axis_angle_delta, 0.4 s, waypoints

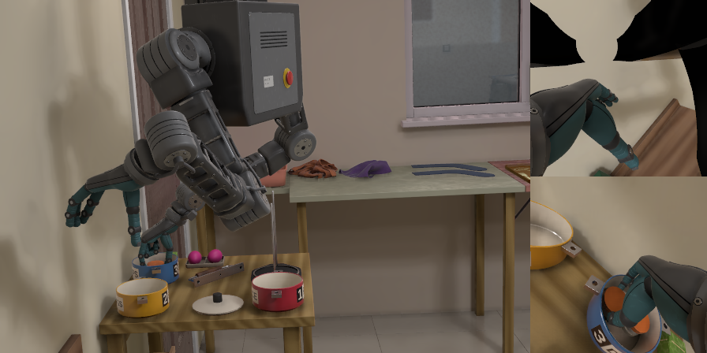R 375 -121 54, 5 4 -100, 82 57 6, 28, tips 14 17 124, 14 76 125, 6 45 62, -10 43 56. L 2 541 362, 27 -1 -96, -96 0 -27, 96, tips 15 12 123, 21 -106 124, 4 -106 125, -12 -107 122. Base. Camera -773 1516 671, 42 -89 -19, -90 -42 -6

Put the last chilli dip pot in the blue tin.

right position: 0.0 0.0 -1.1; gripper: 1.3; thumb: 0.2 1.5 -0.3; index: 0.2 -1.6 -0.3; middle: 0.0 0.0 0.0; ring: 0.0 0.0 0.0
left position: 0.0 0.0 0.0
base: 0.0 0.0 0.0
